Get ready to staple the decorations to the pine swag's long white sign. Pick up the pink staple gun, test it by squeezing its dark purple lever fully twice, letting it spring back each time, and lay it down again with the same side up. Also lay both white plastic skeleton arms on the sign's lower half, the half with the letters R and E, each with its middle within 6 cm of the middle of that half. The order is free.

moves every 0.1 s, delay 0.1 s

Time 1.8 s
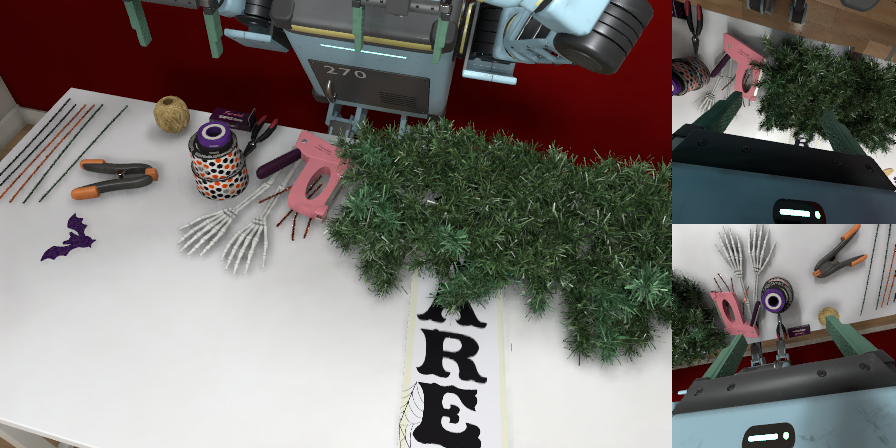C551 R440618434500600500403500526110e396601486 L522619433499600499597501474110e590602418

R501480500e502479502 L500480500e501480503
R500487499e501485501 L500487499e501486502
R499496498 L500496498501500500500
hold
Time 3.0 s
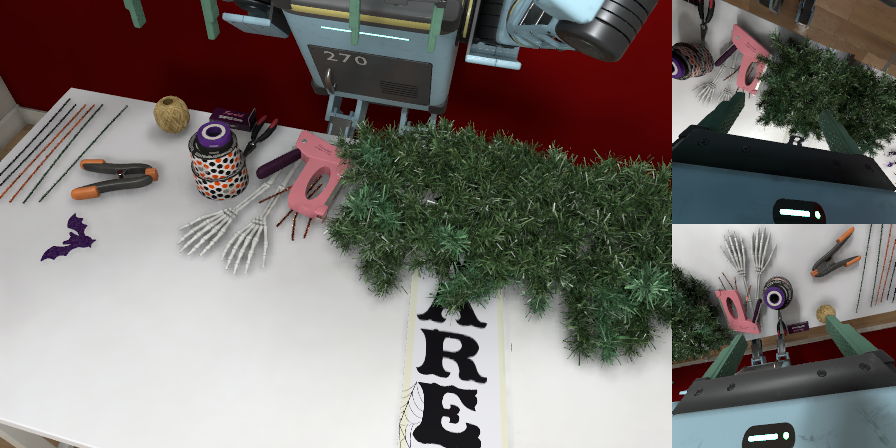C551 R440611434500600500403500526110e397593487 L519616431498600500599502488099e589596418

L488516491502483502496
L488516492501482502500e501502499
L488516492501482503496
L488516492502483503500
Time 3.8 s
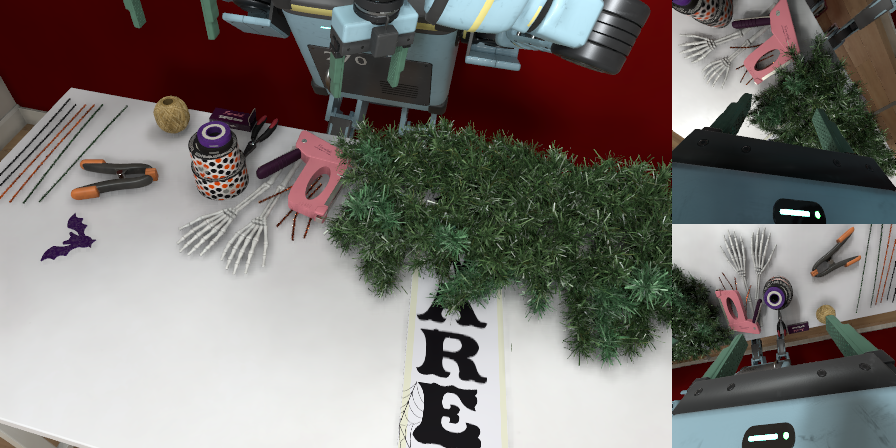C551 R440611434500600500403500526110e397593487 L509630423490599502591508540082e587601415

L488516492502483502496
L487516491501483502500e497501499
L488516491501482502495
L488515491501482502500
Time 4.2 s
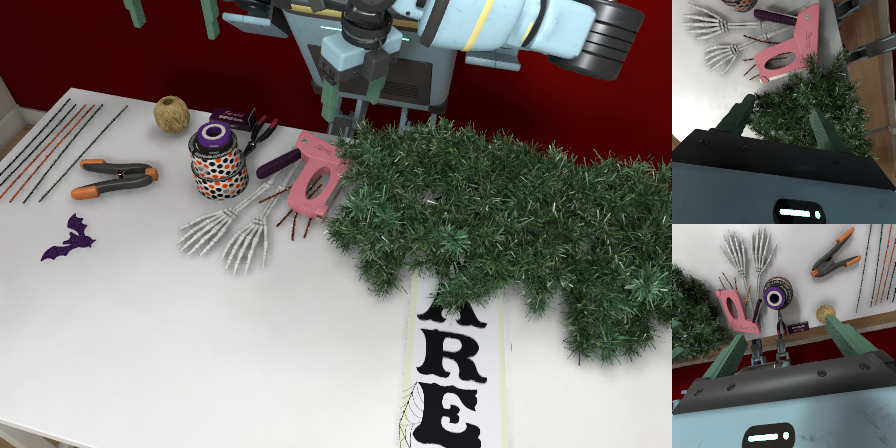C551 R440611434500600500403500526110e397593487 L504637419486599502577510563073e586603414

L488516491502483502496
L488517491502483503500
L487520491501483503497
L484530492501485502500
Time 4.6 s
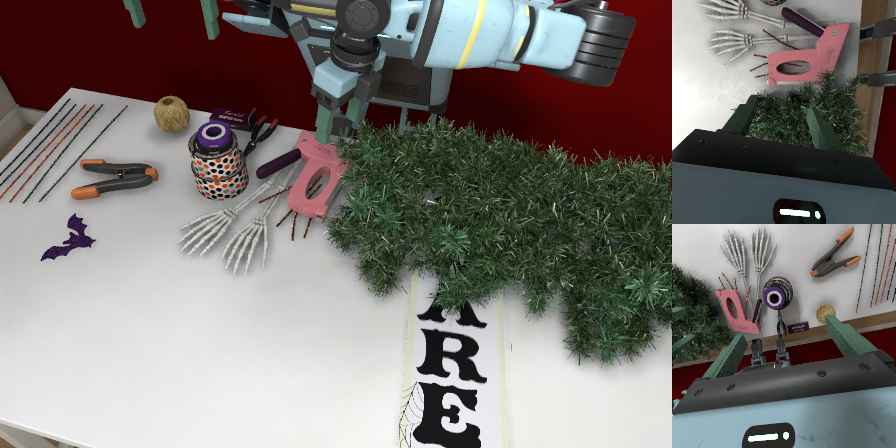C551 R440611434500600500403500526110e397593487 L498645415482598501558510581066e584605413

L482540494501488501500
L482547497501492501500e487516494
L483548500
L485542501
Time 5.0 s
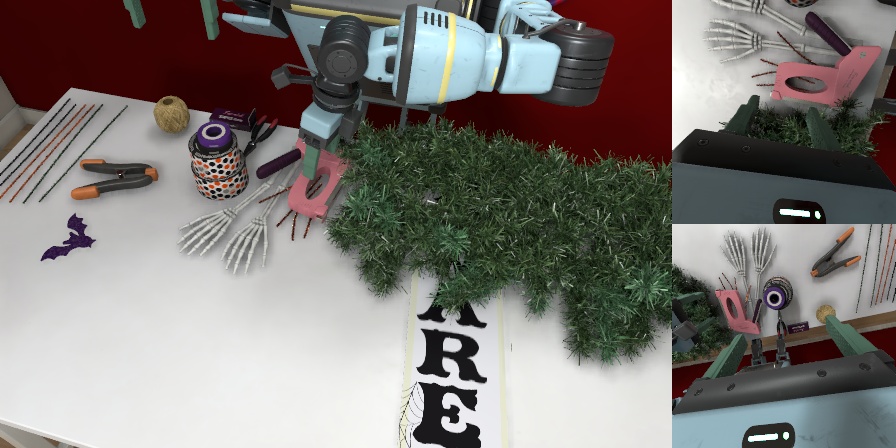C551 R440611434500600500403500526110e397593487 L491662413481598499545509589066e579610410

L488534501
L494519501
L498506500
L500500500
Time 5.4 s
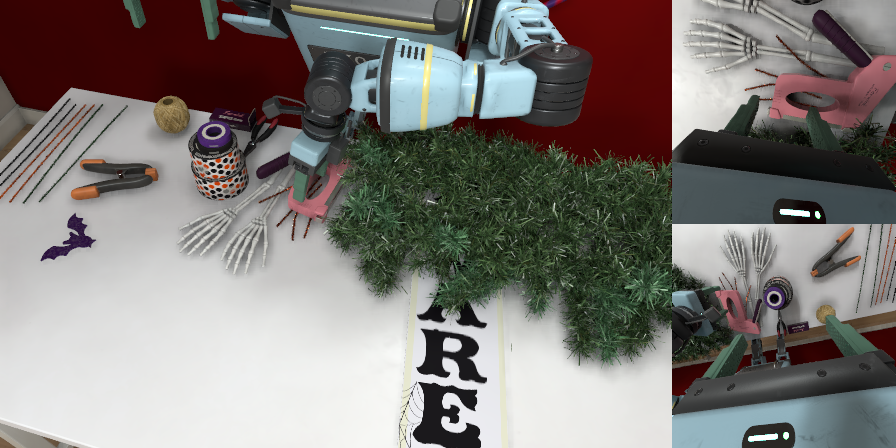C551 R440611434500600500403500526110e397593487 L487674413481598499545510589066e574617409

hold
hold
L498505499501499496500
L497511499502499492500
L496515499502499492500
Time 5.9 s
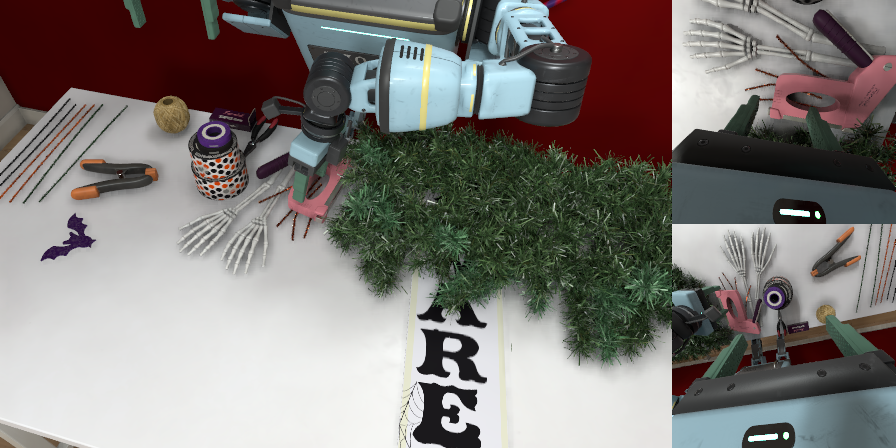C551 R440611434500600500403500526110e397593487 L486675413482598500544508589066e573617409

L496516498502499494500
L498517499501500497500
L499517500
L499516501
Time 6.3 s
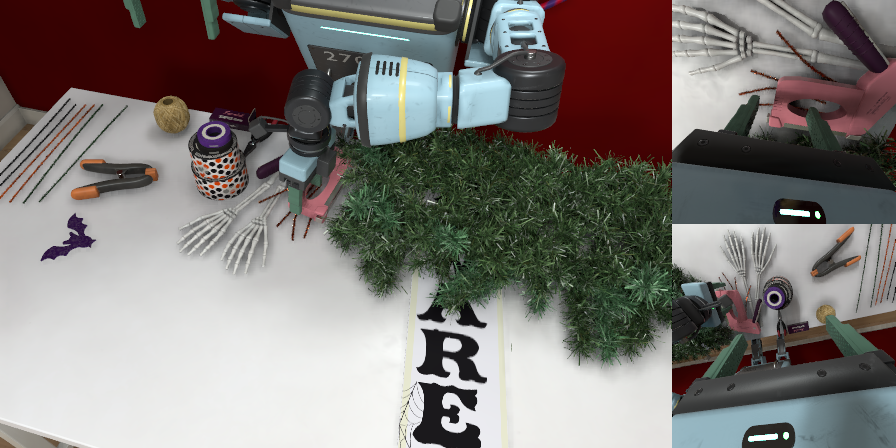C551 R440611434500600500403500526110e397593487 L485682413492600502544501590066e567620409

L498515501
L499510500
L500504500
hold
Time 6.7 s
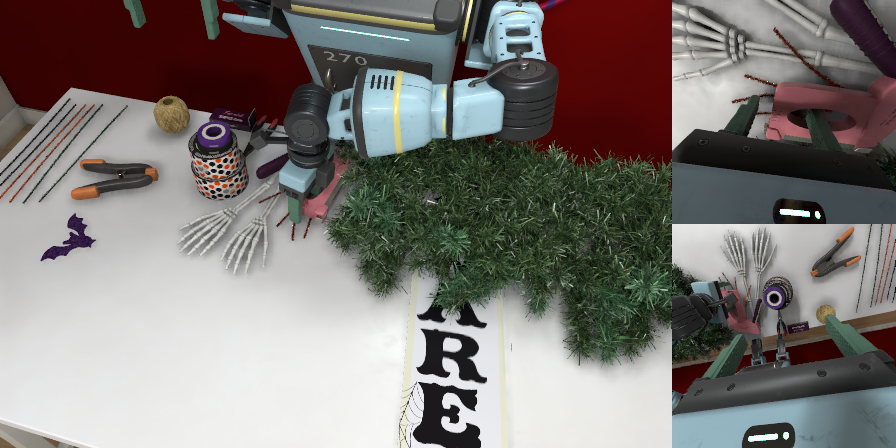C551 R440611434500600500403500526110e397593487 L484688413492600502544502590066e566624408

hold
L500501500500500500460
R500500499500500499494 L500501499500500500460
R501503497499501496500 L500501500500500500460
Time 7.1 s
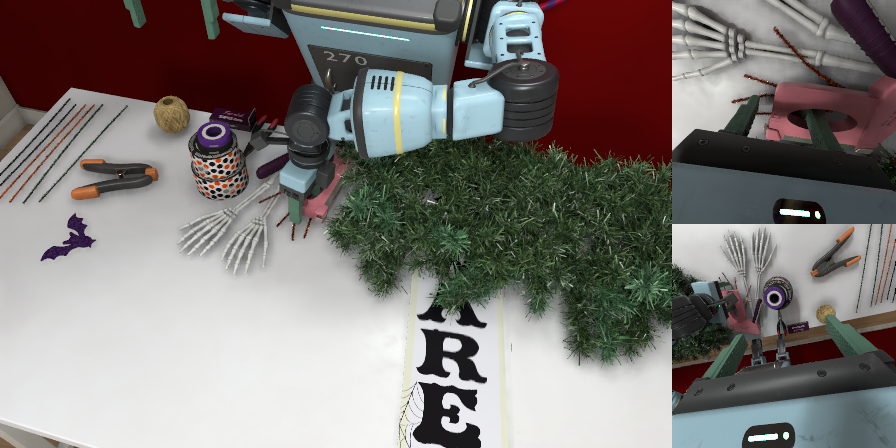C551 R440611434500600500403500526110e397593487 L484688413491600502544502590062e566624408

R501507495499503492488 L500500500500500500460
R501511492498504488500 L500500500500500500467
R501513490497504485490
R502514489497505483500
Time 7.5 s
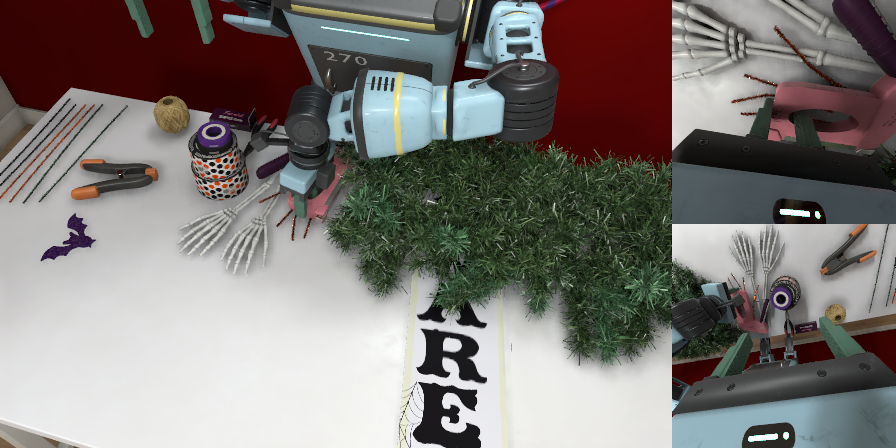C551 R440614432511599498405511529094e394597488 L484688413492600502544502590029e566624408

R502514488498505482489
R502514488498505483500
R502514488497505483490 L500499500
R502513489497505483500e487519511 L499492499
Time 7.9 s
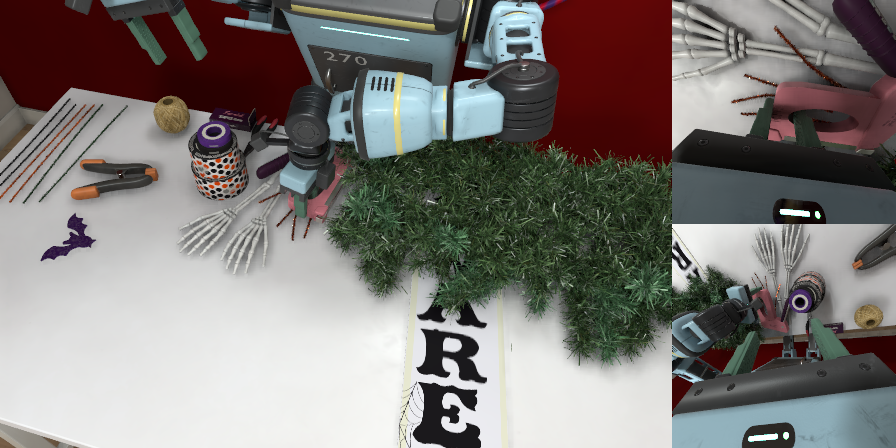C551 R441620427535593493413535535073e388606490 L484688413492600502544502590029e566624408

R501513489497505483490e488519511 L497484496
R501513489497505483500e489520510 L491482486
R501513488497505483489e490521509 L486486476
R501512488497505483500e491519510 L483488469
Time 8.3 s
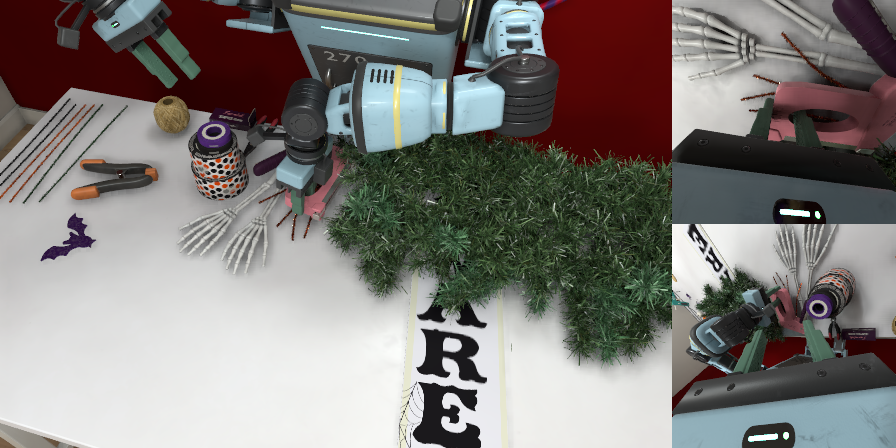C551 R442626422557581486428557539053e383614494 L483684410491600501545503589029e564622409

R501512488497505483490 L483487467
R500512489497505483500 L486481465
R500512489498505482490 L489475462
R501512488497505482500 L495470460501500499500
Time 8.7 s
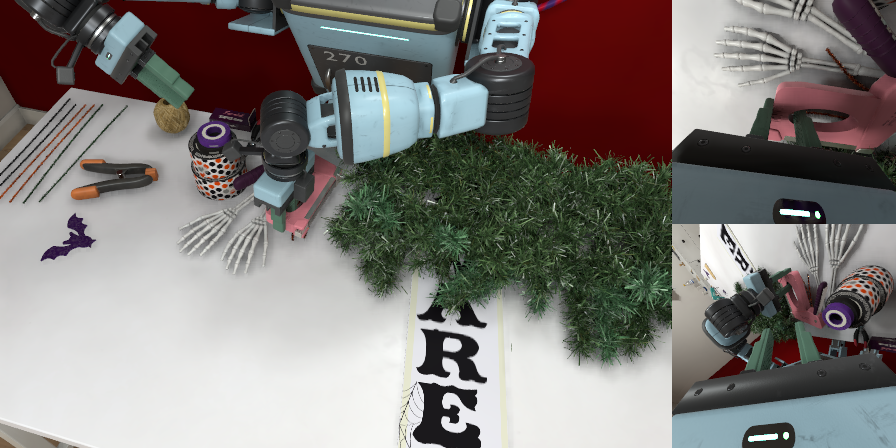C551 R442631417574564478448575541032e379623498 L476678396492600501545503589029e556622411

R500511488497505483489 L502467462
R500511489497505483500 L515464467500502497500
R501511488497505483489 L525464473499503495500
R506516486498505484500 L527469480500503495500
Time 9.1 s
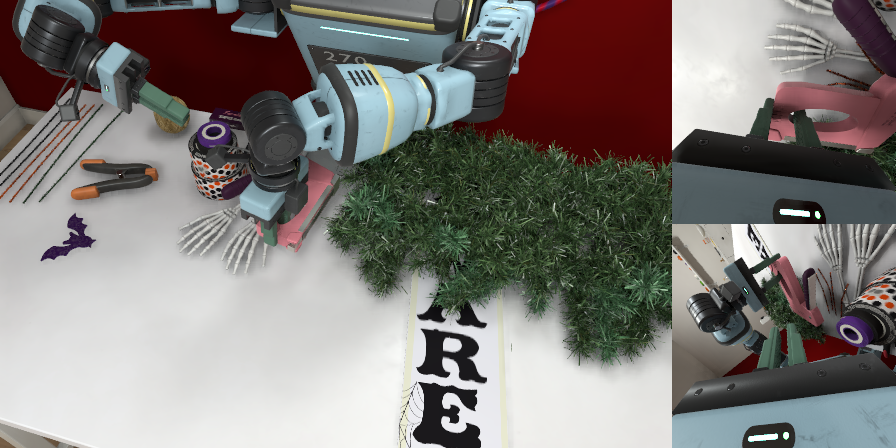C551 R442636412586542470472587541011e377631501 L477665379494600501546502589029e549619414

R513521482498505485500e501529495 L524475486500502496500
R525525480498503490500e505534485 L515485493501501497500
R534527480499502495500e509534478
R534524482e511529477 L501499501
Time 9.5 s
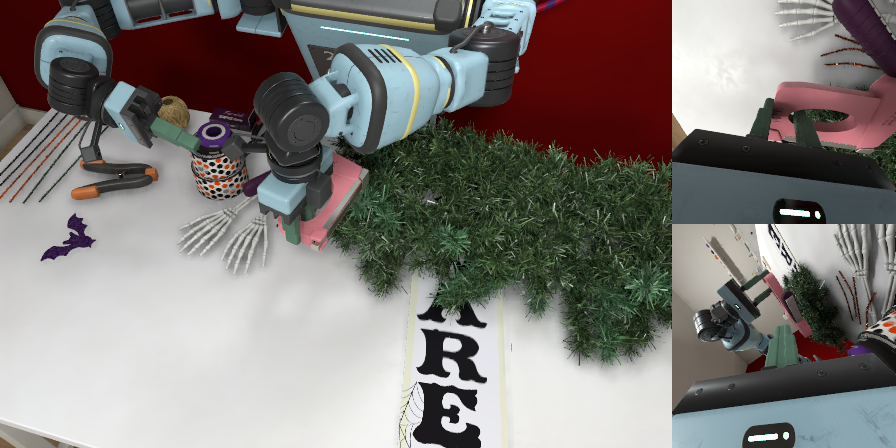C551 R448644404590523464493592539000e378643498 L486655373500600499549501587029e550614415

R528520486
R516510492
R506503498500500500500
hold
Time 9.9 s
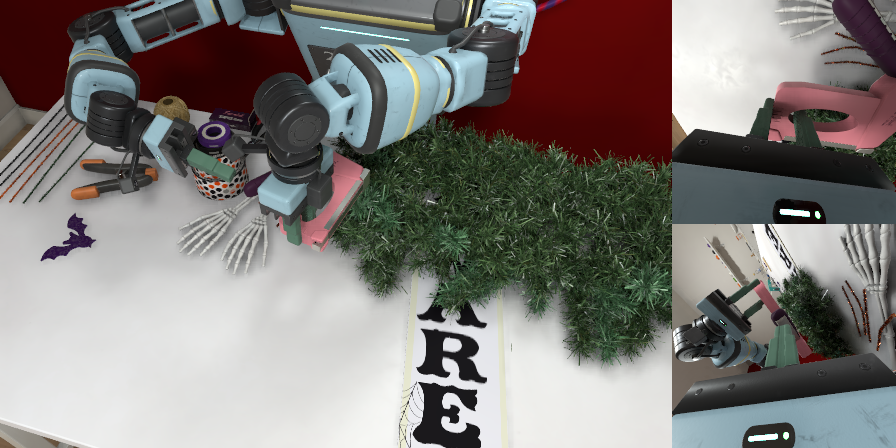C551 R460652398591521463495592539000e382651490 L486655372500600499549501587029e550614415

hold
hold
hold
hold
hold
hold
hold
hold
hold
R500500500
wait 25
R511503494499499499500
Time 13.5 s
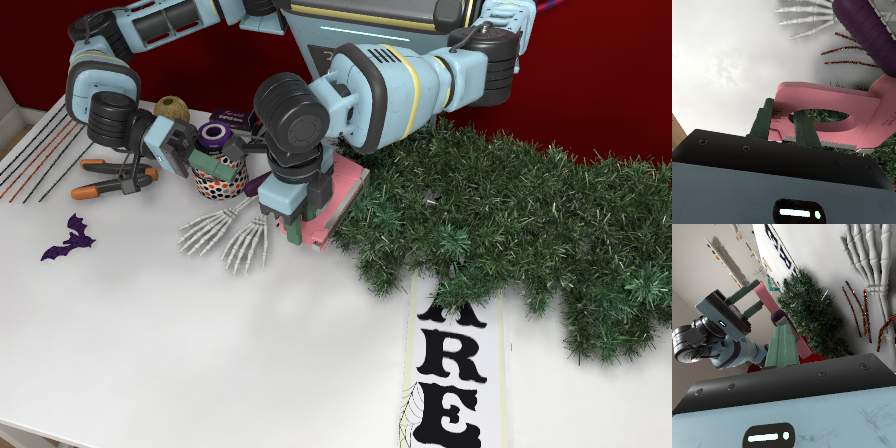C551 R460652398591521463495592539000e382651490 L486655373500600499549501587029e550614415

R523506488499499498500
R529506483
R528502481 L501498501
R531500481
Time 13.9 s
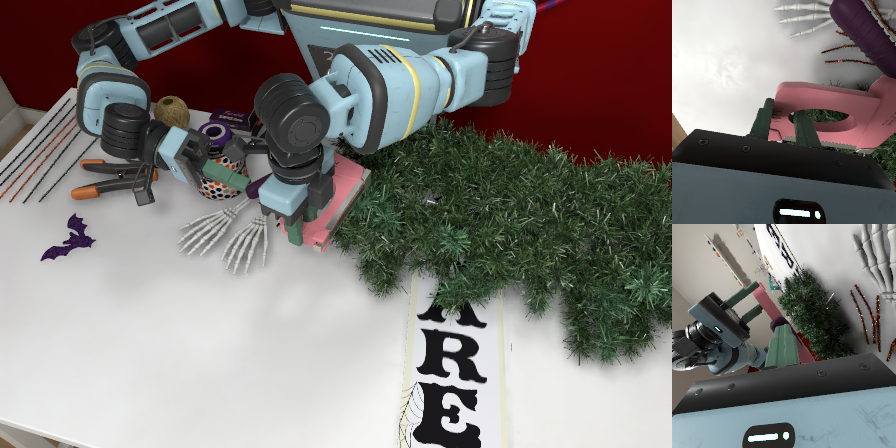C551 R467654393591519463496592538000e385654484 L487655372501600499550501587029e550614415

R533499482e517497473 L496497505502499501500
R535500484e518497473
R536499485e519497473
R537499486
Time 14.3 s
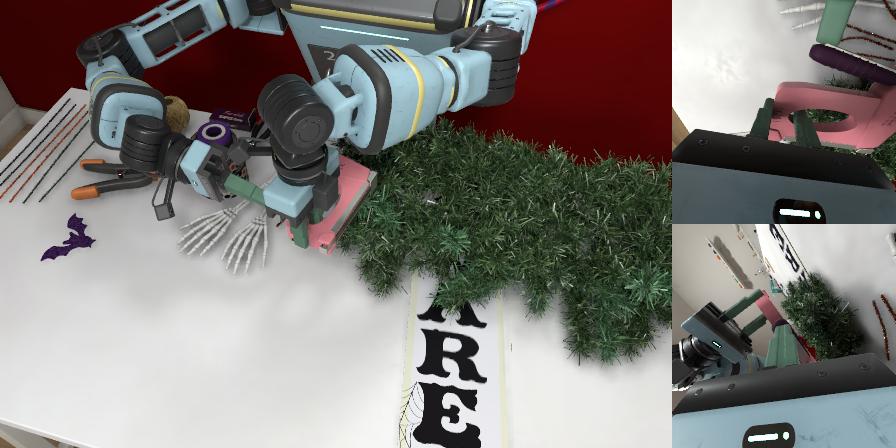C551 R476654386591520462496592539000e391653475 L489655371503600497550501587029e551614415

R536499487
R530499490
hold
hold
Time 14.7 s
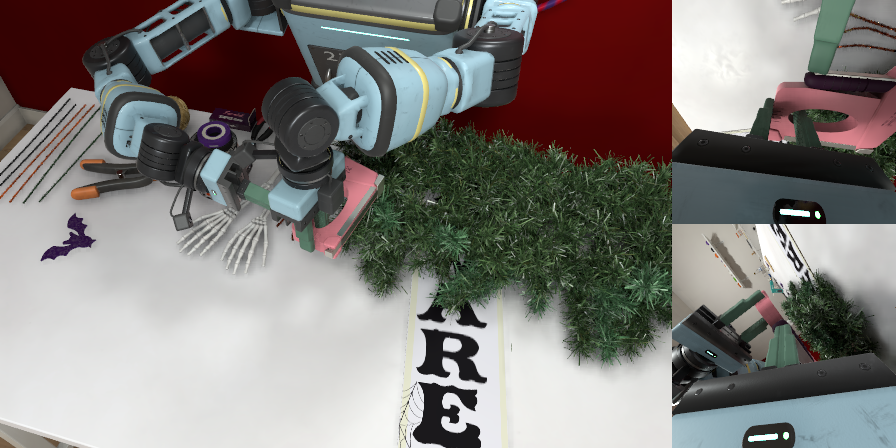C551 R483654382591520464495592539000e395653469 L492655369504600496551501586029e552614414

hold
hold
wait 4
R507500502
R494500509
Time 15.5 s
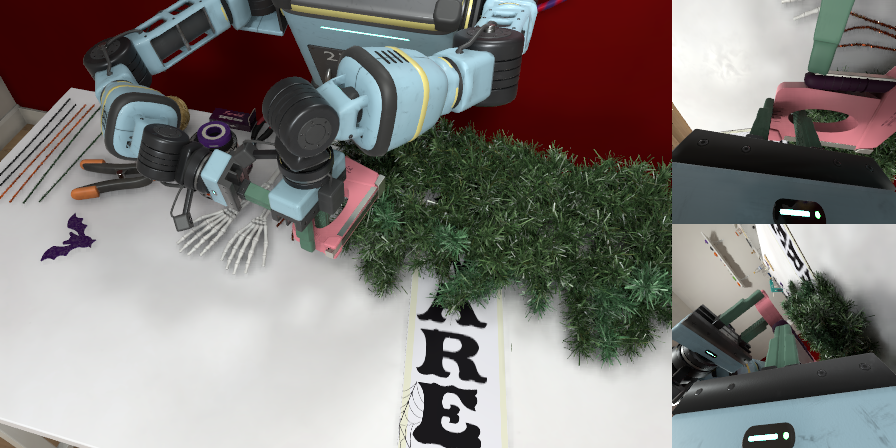C551 R483654382591519464495592539000e395653469 L491655369504600496551501586029e552614414

R486500514
R482500518 L485498511
R480500520e486499521
R478500521e486498523
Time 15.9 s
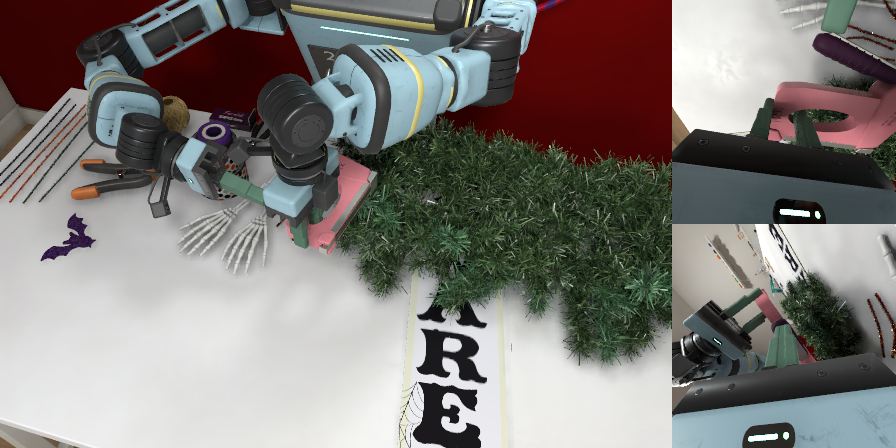C551 R472654389591519463496592539000e389654477 L489655371503600497550501587029e551614415

R478500520e488500522
R480501518e490501520
R487501510
R496500503
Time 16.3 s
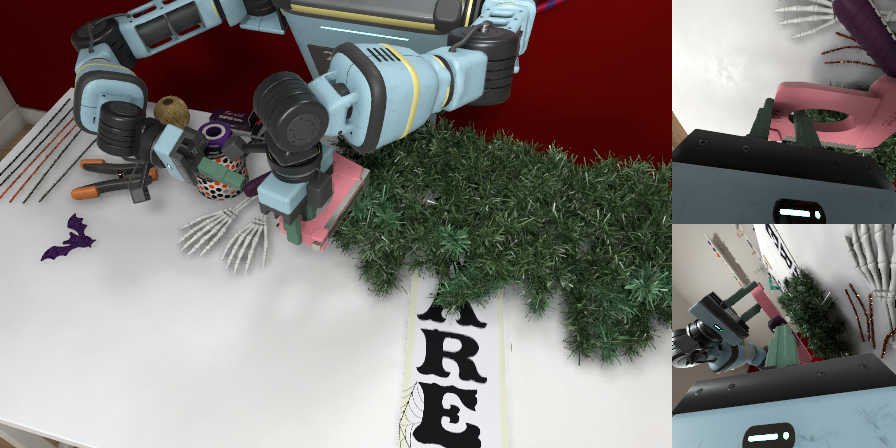C551 R462654397591519463496592538000e384654487 L486655373500600498549501587029e550614415

R510499494
R521499488
R526499484
R528499482
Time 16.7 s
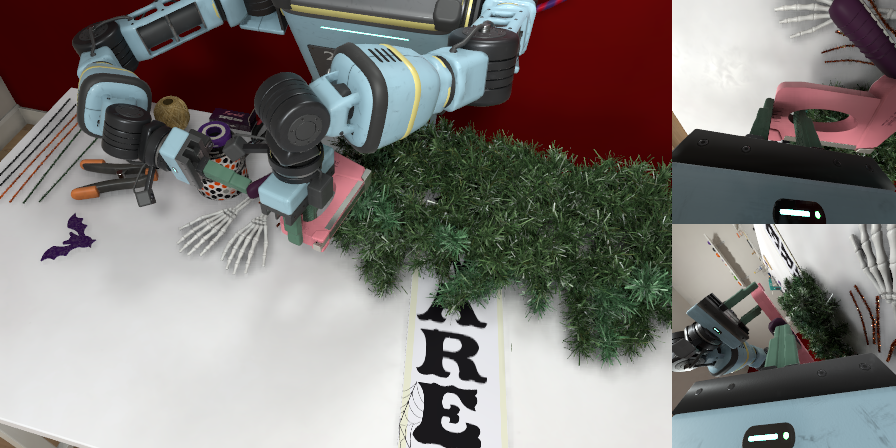C551 R467654394591519463496592539000e385654485 L487655372500600499550501587029e550614415

R530499482e516498473
R532499483e517497473
R533498485e517498475
R535498486e518499476
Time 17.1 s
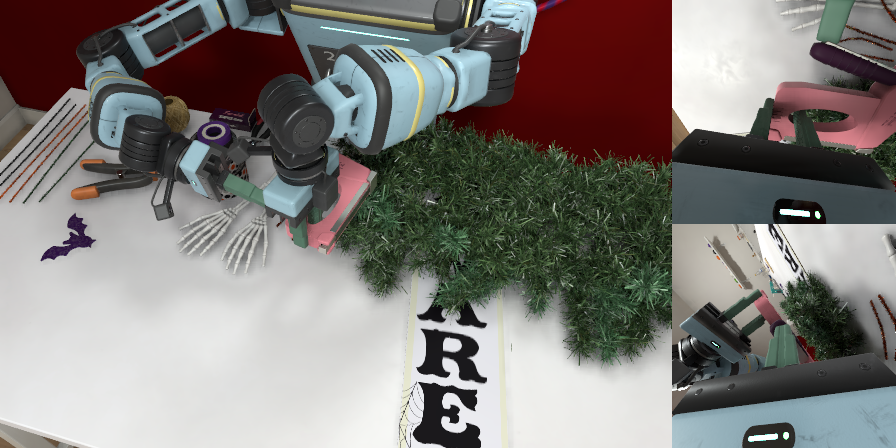C551 R476654386591520463496592539000e390653476 L489655371502600498550501587029e551614415

R536498487
R535498487
R529498491
hold
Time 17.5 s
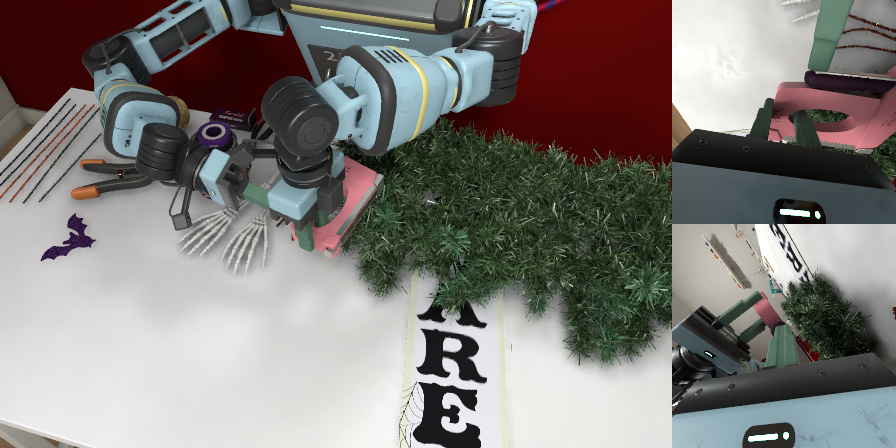C551 R483654382591520464495592539000e395653469 L491655369504600497551501586029e552614414

hold
hold
R519498495
hold
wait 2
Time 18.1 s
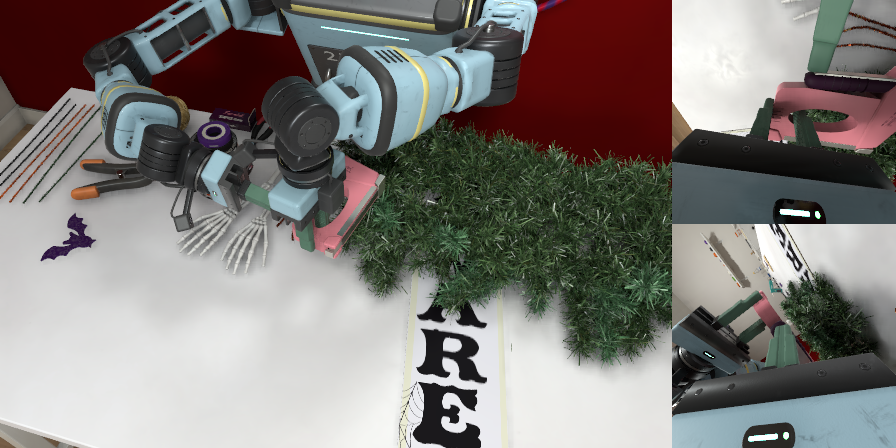C551 R483654382591520464495592539000e395653469 L491655369504600496551501586029e552614414

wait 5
R506498502
R493498510
R483498516
R478499520e485500521
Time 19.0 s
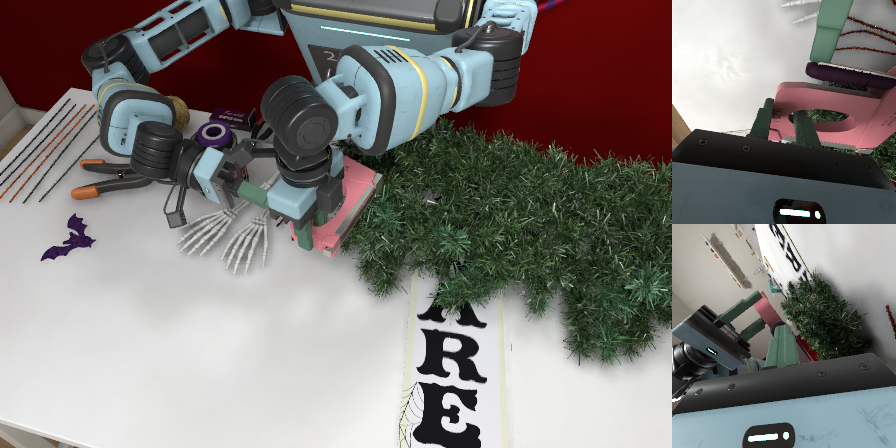C551 R479654384591520463496592539000e393654472 L490655370503600497550501586029e551614415

R475499522e484500525
R471499524500499499510e484500528
R467497526500499499507
R463494526499499500516e486503532 L497499504502499500500
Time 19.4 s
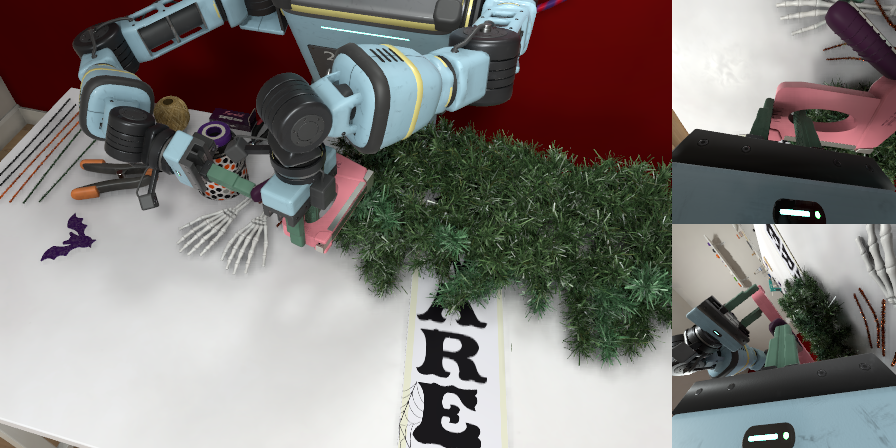C551 R466654394591519464496592539000e385654484 L487655372501600498549501587029e550614415

R461490528e487501533 L502502500502493500500
R460486528500500500518e487495535 L503504498502484500500
R461483529e488489535 L504506496501476500500
R461483529500500500513e490488534 L504507495501471500500
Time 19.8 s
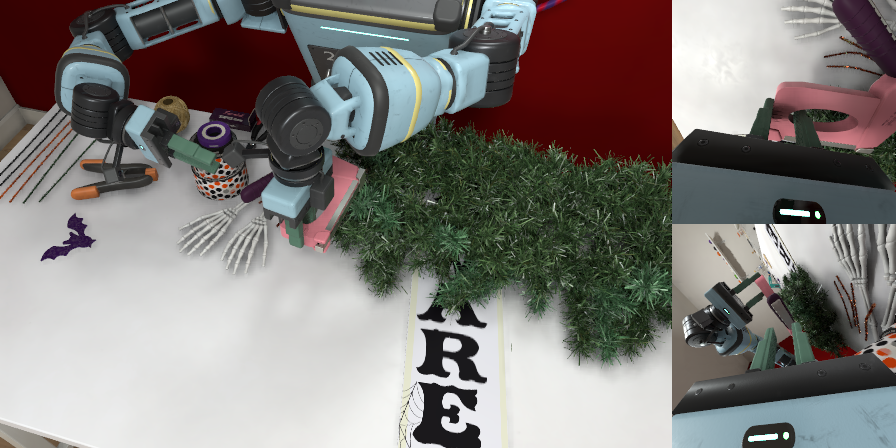C551 R450650405591519464496592538029e379653499 L487656372500600499538501592029e551614415

R461483529e492487532 L505508495502469500500
R463483527500499500508 L505509495502469500500
R468485523 L505509494501469500500
R475489518 L505509494501469500500
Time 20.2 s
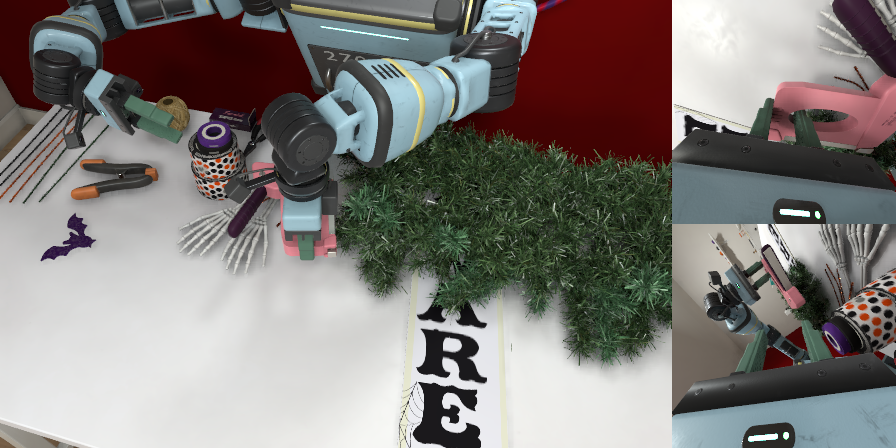C551 R433643417591519464496592538050e375648513 L489661369500600498493502600029e552616414

R486494510 L504509495502469501500
L504509495502469501500
L504508494501469501500
R501499500 L504508494500469501500
